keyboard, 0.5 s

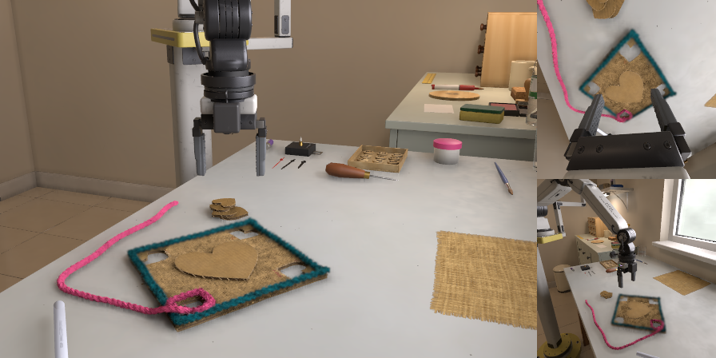R -51 202 689, 0 100 0, 100 0 -3, 68. Camera 1068, 0 30 95, 100 0 0

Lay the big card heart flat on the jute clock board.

> a1 r9 w7
